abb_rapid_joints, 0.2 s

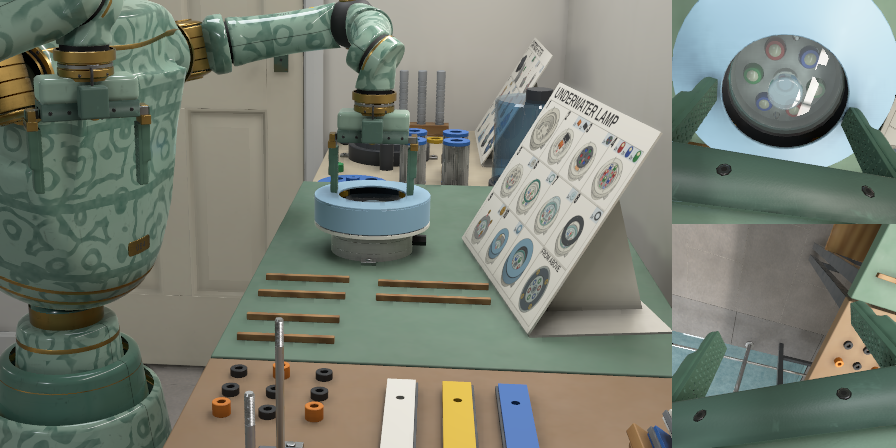R joints 120 83 -79 127 -128 145 -148, 358 -371 1037, -1 0 -100, 67 75 -1, 110. L joints 114 35 -100 102 130 -102 26, 510 144 927, -1 -1 -100, 95 32 -1, 110. Torso joints 232. Base. Camera 1089 -1316 1319, -39 88 -28, 91 40 0
T_ROB_R: MoveAbsJ [120.4,83.2,-79.4,127.0,-127.8,144.8,-148.1], vmax, fine, tool0;
T_ROB_R: g_MoveTo 110.0;
T_ROB_L: MoveAbsJ [114.2,34.7,-100.3,101.9,130.5,-101.6,26.0], vmax, fine, tool0;
T_ROB_L: g_MoveTo 110.0;
Set_torso [231.9];
Set_base [0.0,0.0,0.0];

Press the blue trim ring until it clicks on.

T_ROB_R: MoveAbsJ [120.4,83.1,-79.4,127.0,-127.8,144.7,-148.1], vmax, fine, tool0;
T_ROB_L: MoveAbsJ [113.7,34.7,-100.4,102.2,129.4,-101.1,26.2], vmax, fine, tool0;
